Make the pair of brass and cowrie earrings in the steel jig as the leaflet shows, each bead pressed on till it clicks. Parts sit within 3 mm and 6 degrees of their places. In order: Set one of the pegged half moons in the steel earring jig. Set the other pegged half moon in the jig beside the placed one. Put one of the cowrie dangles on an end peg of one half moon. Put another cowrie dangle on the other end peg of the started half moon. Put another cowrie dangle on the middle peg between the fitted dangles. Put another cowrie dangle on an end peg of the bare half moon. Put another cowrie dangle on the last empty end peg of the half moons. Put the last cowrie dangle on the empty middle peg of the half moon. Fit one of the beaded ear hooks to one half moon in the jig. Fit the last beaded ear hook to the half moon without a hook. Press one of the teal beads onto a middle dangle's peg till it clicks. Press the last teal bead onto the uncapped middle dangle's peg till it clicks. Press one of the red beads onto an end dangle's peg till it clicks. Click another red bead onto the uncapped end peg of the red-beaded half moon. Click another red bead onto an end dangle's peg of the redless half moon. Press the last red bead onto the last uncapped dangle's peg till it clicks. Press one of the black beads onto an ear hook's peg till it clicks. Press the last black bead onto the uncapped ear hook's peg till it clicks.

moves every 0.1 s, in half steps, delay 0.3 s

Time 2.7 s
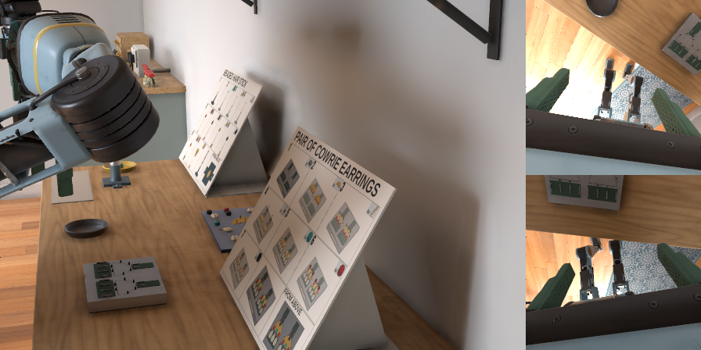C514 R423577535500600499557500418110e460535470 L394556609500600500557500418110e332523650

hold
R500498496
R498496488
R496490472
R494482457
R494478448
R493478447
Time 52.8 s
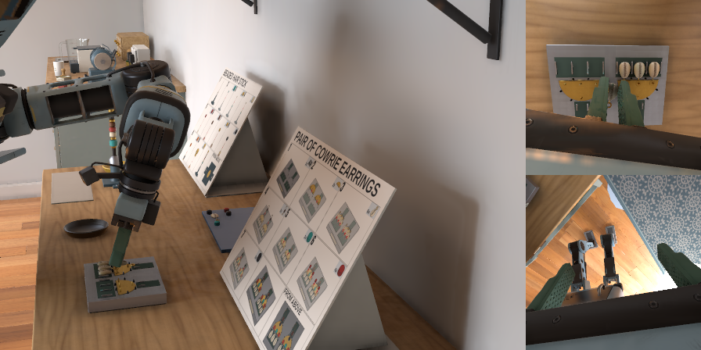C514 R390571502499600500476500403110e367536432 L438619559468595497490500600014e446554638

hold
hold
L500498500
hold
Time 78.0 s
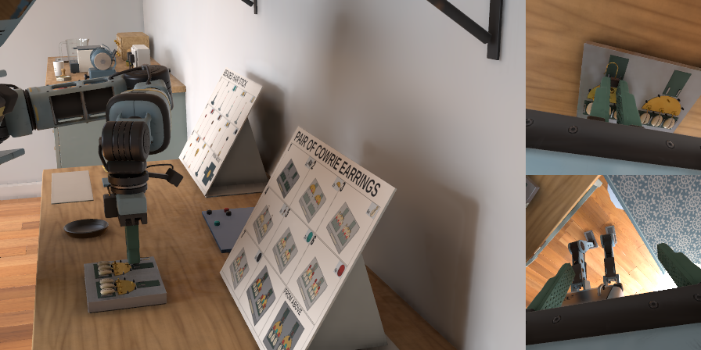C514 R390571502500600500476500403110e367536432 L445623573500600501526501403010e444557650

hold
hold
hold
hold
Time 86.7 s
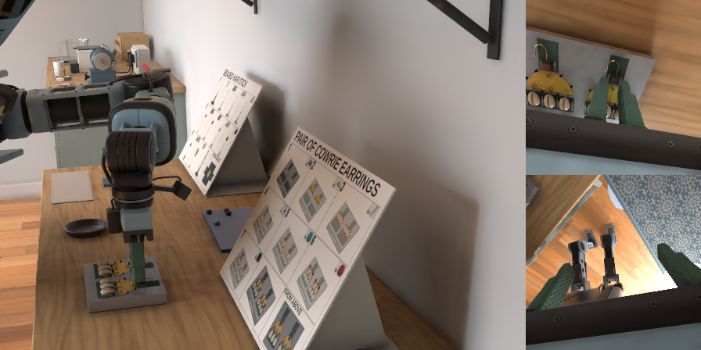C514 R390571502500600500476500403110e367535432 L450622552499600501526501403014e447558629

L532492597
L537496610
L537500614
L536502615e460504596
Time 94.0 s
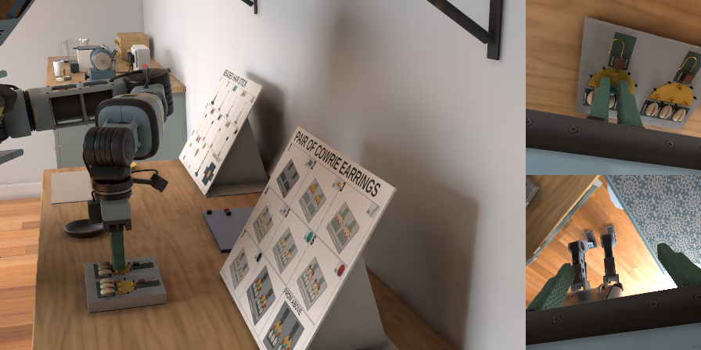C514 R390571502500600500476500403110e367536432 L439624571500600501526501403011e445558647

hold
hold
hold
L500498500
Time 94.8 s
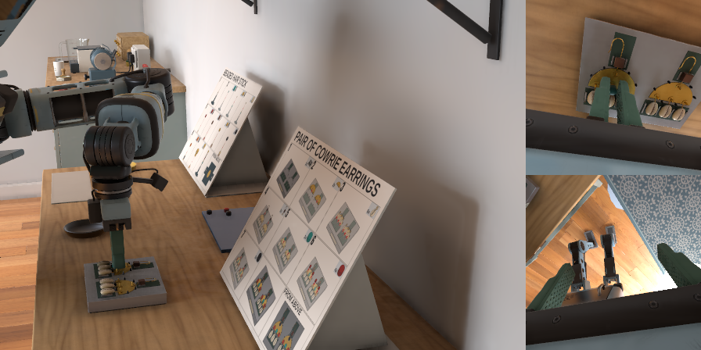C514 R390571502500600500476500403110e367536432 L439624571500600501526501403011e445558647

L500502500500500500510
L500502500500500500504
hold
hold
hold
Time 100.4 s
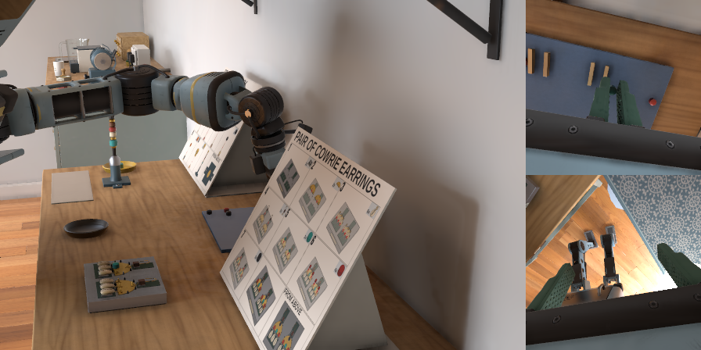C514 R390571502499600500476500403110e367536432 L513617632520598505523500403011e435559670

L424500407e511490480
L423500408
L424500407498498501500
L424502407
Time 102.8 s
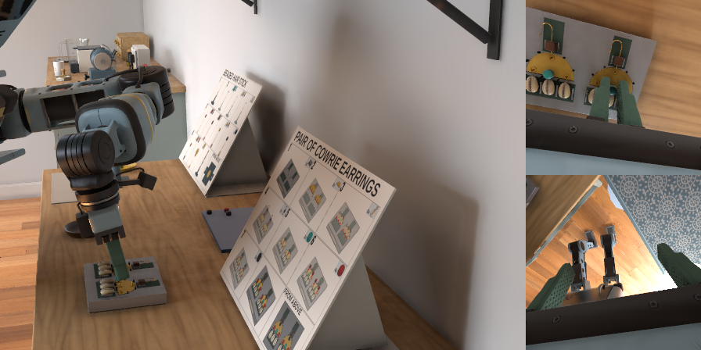C514 R390571502500600500476500403110e367536432 L444621550519598506527501404011e447555623

L500506500
L500510500
L500514500
L501516502
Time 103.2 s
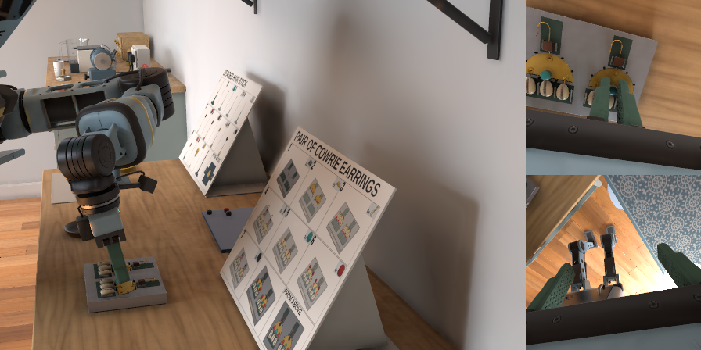C514 R390571502500600500476500403110e367536432 L444622550519598506527500404011e447555623

L501522502
L503524501
L503526501
L503526501
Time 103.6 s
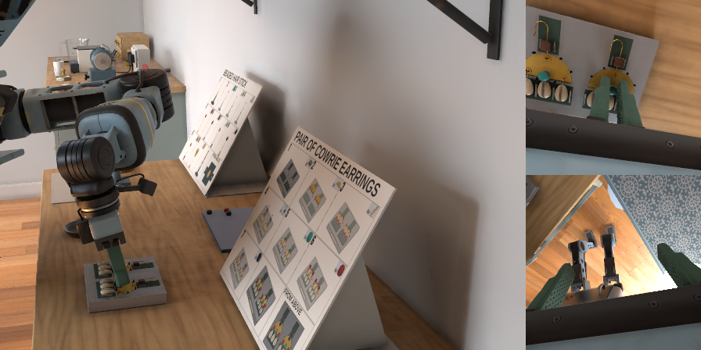C514 R390571502500600500476500403110e367536432 L444623550520598506527500404011e447556623

L503524501
L501516502
L501508502
L500504500
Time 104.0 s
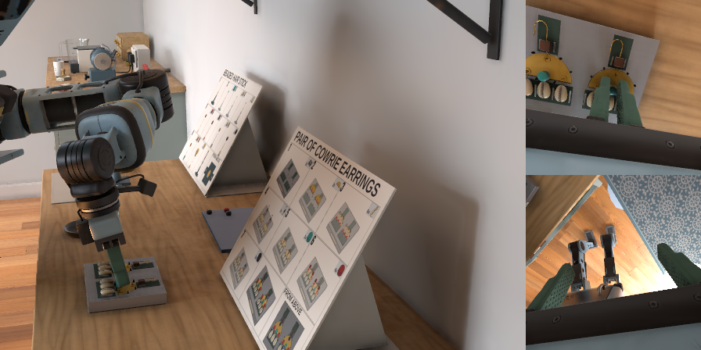C514 R390571502500600500476500403110e367536432 L444623550520598506527500404011e447556623

L500502500
L500500500
hold
hold
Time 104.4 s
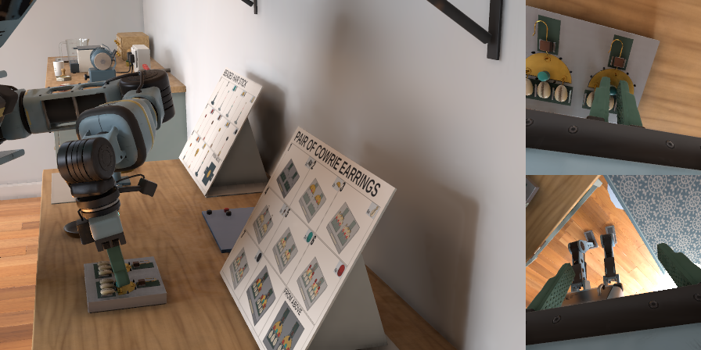C514 R390571502500600500475500403110e367536432 L444623550520598506527500404011e447556623

hold
L500498500
hold
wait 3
L500502500499500498510
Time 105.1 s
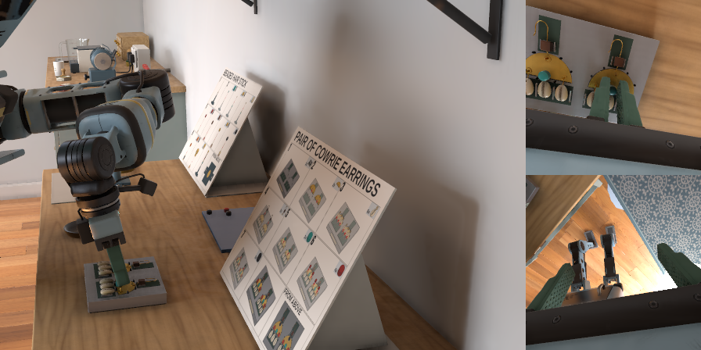C514 R390571502500600500476500403110e367536432 L444623550519598506526501404011e447556623

L500502500499500498504
hold
hold
hold
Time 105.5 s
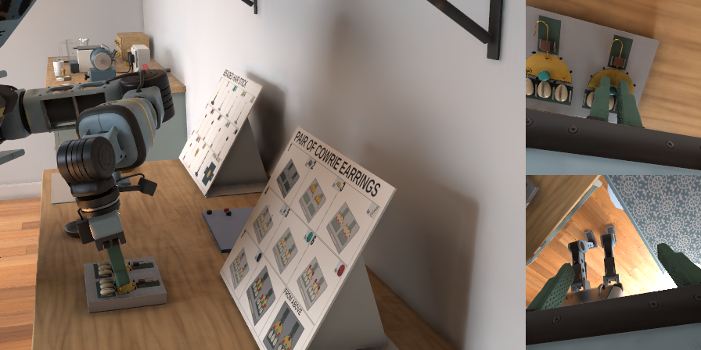C514 R390571502500600500476500403110e367536432 L444623550520598506527500404011e447556623

hold
L500494500
L501486502
L509480511501500502500
L517478525501500502505
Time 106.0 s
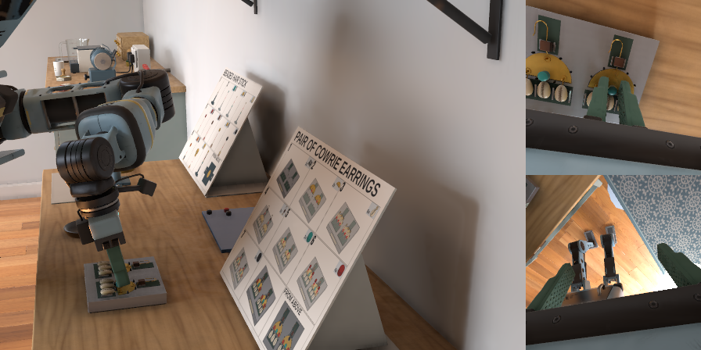C514 R390571502500600500476500403110e367536432 L444623550520598505526500404015e447556623

L533480546499498503500
L549486566498496505500
L565494583498496508500e489498587
L575498591498496508500
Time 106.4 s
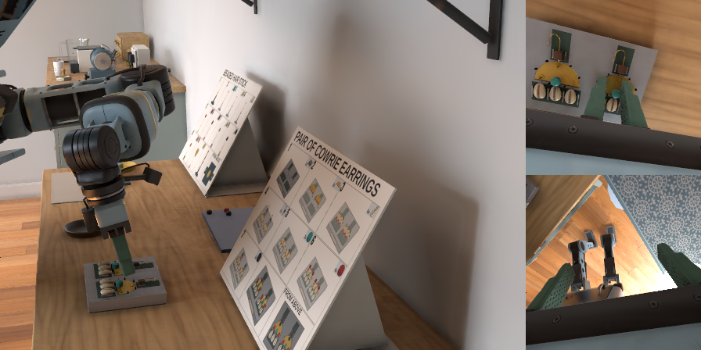C514 R390571502500600500476500403110e367536432 L447619554519598506526500404020e447554626

L580500592498494505500
L582500592498494508500
L587500589498494508500
L590500585498494505500
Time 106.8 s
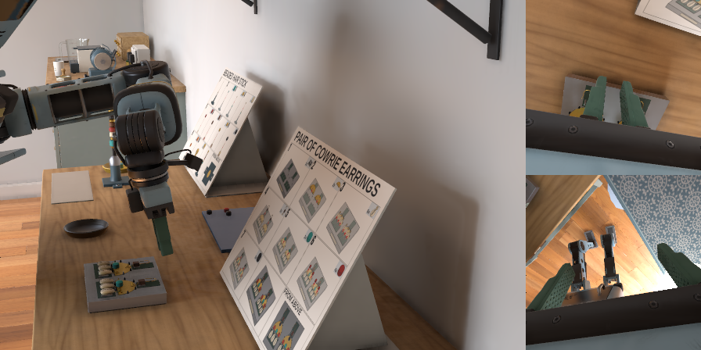C514 R390571502500600500476500403110e367536432 L462617573514599505530500405020e445554645

L592502581499496507500
L595502577498496508500e494502513
L598508575497494506500
L598516571498494505500
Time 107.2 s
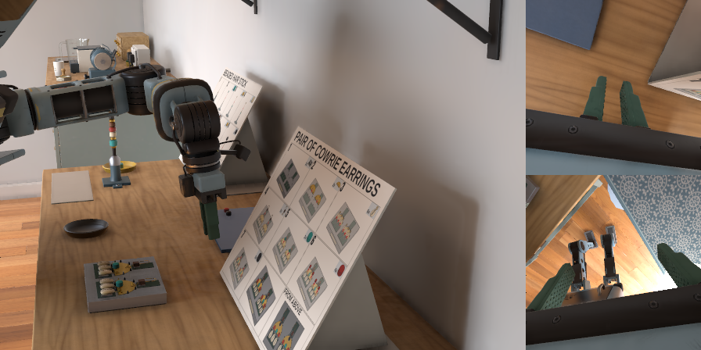C514 R390571502500600500476500403110e367536432 L482617592508600503534500406020e441557658

L588526558498496505500
L576526544498496504500
L551524529499498503500
L531516514
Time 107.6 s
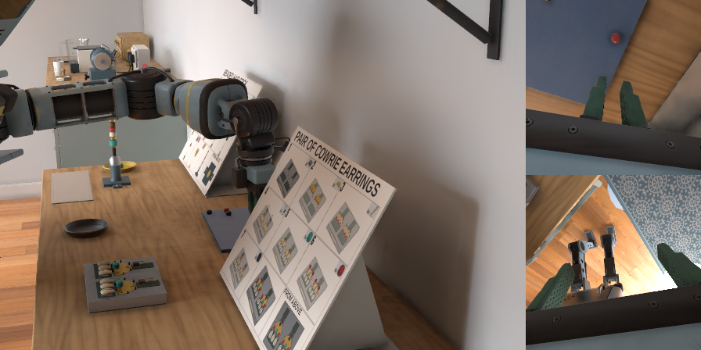C514 R390571502499600500476500403110e367535432 L503620608501600501538501407020e441560657

L515508505
hold
hold
L499506498
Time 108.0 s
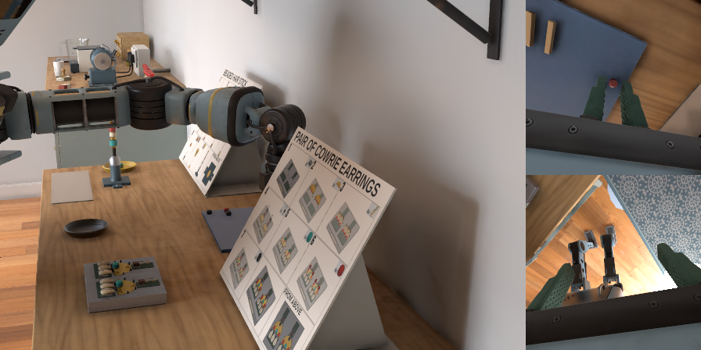C514 R390571502500600500476500403110e367535432 L513624614499600500539501408020e444564650

L501512497
L499516498
L499514498
L500508500
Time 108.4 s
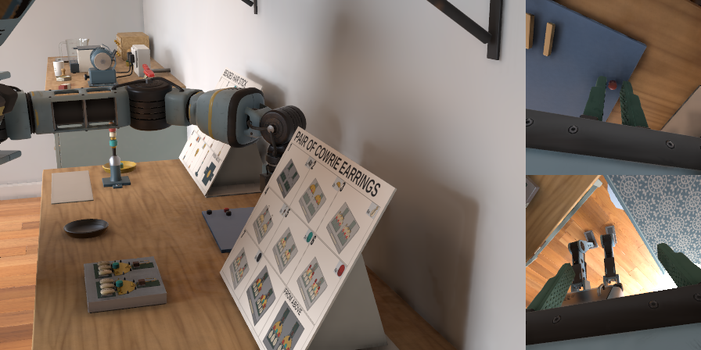C514 R390571502500600500476500403110e367535432 L513625614500600500539501408020e444564649

hold
L500500500
L500500500500500500480
hold
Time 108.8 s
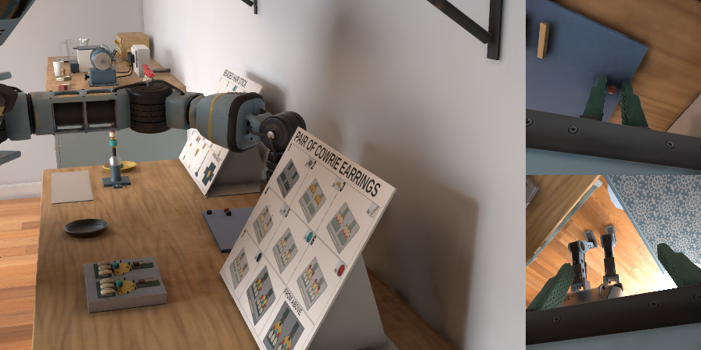C514 R390571502500600500476500403110e367535432 L513628614500600500539501408020e444565649

hold
hold
hold
hold
L500494500
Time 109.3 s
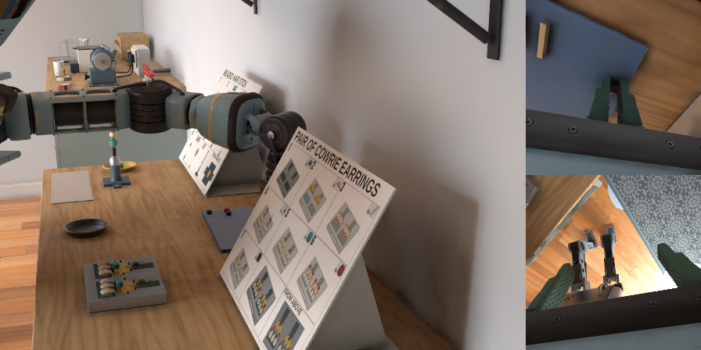C514 R390571502500600500476500403110e367535432 L513628614500600500539501408011e444565649

L497482499
L488466495500498500500
L477454488500494500500
L455456477500490500500
L431468468500486500500
L415484459498482501500
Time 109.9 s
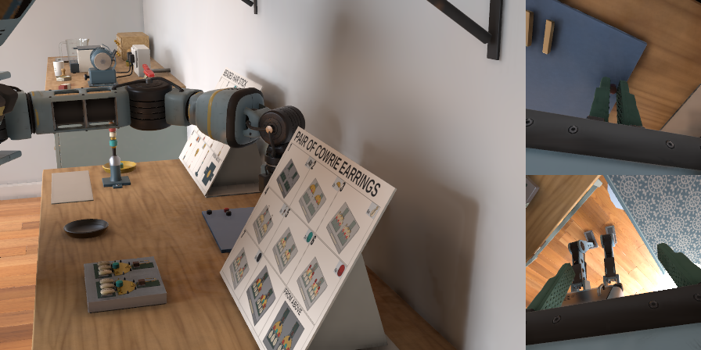C514 R390571502499600500476500403110e367535432 L512624614500600500540501408011e444563650

L404496453499480503500e483484535
L399500452501480502500e487486526
L398500450500478500500
L399500452498478501500
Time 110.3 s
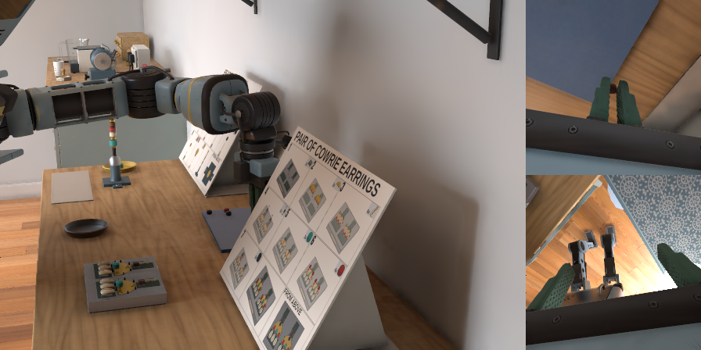C514 R390571502499600500476500403110e367535432 L498616607500600500549500413011e440559659

L399500452498478501500
L399502452501478502500
L400502449501480502500
L400506449498480501500e510488478
